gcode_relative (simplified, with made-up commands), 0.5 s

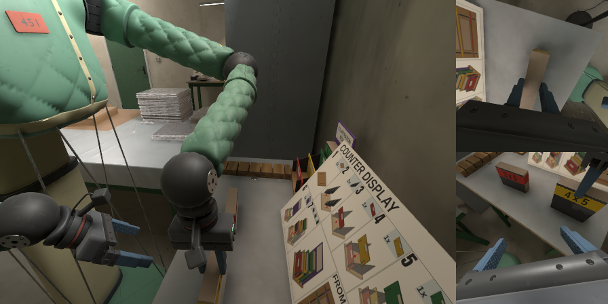R 415 -207 107, 54 45 -71, 72 -68 12, 110. L 595 -229 108, 11 1 -99, -99 -5 -11, 32. Base. Camera 696 -494 500, -20 88 -44, 98 20 -4

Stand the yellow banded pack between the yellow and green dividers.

T2 G91 G1 X11.2 Y23.9 Z52.3 A0.0 B0.0 C0.0 S26.5
